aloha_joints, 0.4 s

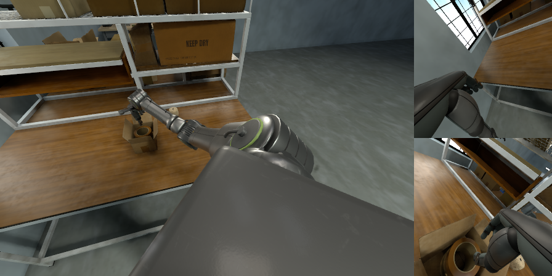R joints 41 30 64 14 -67 20, 835 -495 188, 7 -3 -100, 94 -34 8, 20, tips 18 29 148, 18 82 149, 7 52 89, -12 48 79, -25 46 71. L joints 42 18 103 15 -105 14, 730 265 317, 0 0 -100, -100 0 0, 114, tips 18 13 147, 25 -124 148, 5 -124 149, -15 -125 145, -33 -123 122. Torso joints 863. Camera 100 -71 793, 35 -60 -72, -86 -50 0
[0.727, 0.308, 1.792, 0.254, -1.839, 0.252, 1.00, 0.018, 0.013, 0.147, 0.025, -0.124, 0.148, 0.005, -0.124, 0.149, -0.015, -0.125, 0.145, -0.033, -0.123, 0.122, 0.710, 0.530, 1.125, 0.248, -1.173, 0.345, 0.18, 0.018, 0.029, 0.148, 0.018, 0.082, 0.149, 0.007, 0.052, 0.089, -0.012, 0.048, 0.079, -0.025, 0.046, 0.071, 0.863]

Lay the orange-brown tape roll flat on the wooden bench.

[0.727, 0.309, 1.792, 0.255, -1.839, 0.252, 1.00, 0.018, 0.013, 0.147, 0.025, -0.124, 0.148, 0.005, -0.124, 0.149, -0.015, -0.125, 0.145, -0.033, -0.123, 0.122, 0.719, 0.525, 1.094, 0.235, -1.139, 0.347, 0.18, 0.017, 0.029, 0.148, 0.019, 0.082, 0.149, 0.007, 0.052, 0.089, -0.012, 0.048, 0.079, -0.025, 0.046, 0.071, 0.863]
